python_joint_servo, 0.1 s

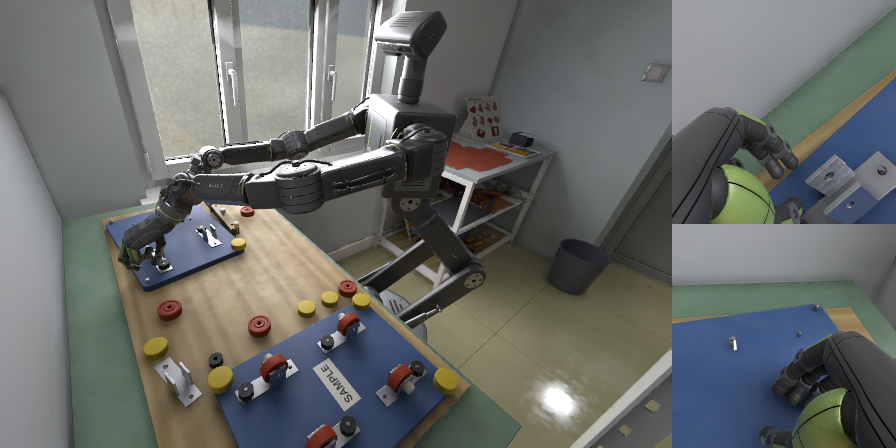R joints 64 2 -49 38 50 -44 34, 708 8 49, 2 49 -87, 100 -1 2, 27, tips 15 26 125, 21 67 125, 4 68 125, -12 67 120, -28 70 109. L joints 82 23 -98 53 48 -58 74, 708 231 54, 10 4 -99, -90 -43 -11, 23, tips 13 -31 123, 24 -69 125, 6 -68 125, -10 -40 66, -22 -39 60. Torso joints 341. Base. Camera 364 882 565, -16 -84 -52, -99 14 8
right.servo_j([1.115, 0.036, -0.859, 0.662, 0.873, -0.764, 0.588])
right.gripper.move(0.027)
right.move_thumb(0.015, 0.026, 0.125)
right.move_index(0.021, 0.067, 0.125)
right.move_middle(0.004, 0.068, 0.125)
right.move_ring(-0.012, 0.067, 0.120)
right.move_little(-0.028, 0.070, 0.109)
left.servo_j([1.427, 0.393, -1.708, 0.933, 0.837, -1.011, 1.298])
left.gripper.move(0.023)
left.move_thumb(0.013, -0.031, 0.123)
left.move_index(0.024, -0.069, 0.125)
left.move_middle(0.006, -0.068, 0.125)
left.move_ring(-0.010, -0.040, 0.066)
left.move_little(-0.022, -0.039, 0.060)
torso.move(0.341)
base.move(0.000, 0.000, 0.000)

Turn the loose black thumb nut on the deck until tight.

right.servo_j([1.109, 0.018, -0.846, 0.602, 0.915, -0.747, 0.530])
right.gripper.move(0.026)
right.move_middle(0.004, 0.067, 0.125)
right.move_ring(-0.016, 0.091, 0.125)
left.servo_j([1.428, 0.426, -1.716, 1.052, 0.799, -1.065, 1.378])
left.gripper.move(0.028)
left.move_thumb(0.017, -0.025, 0.125)
left.move_index(0.024, -0.068, 0.125)
left.move_little(-0.021, -0.039, 0.060)
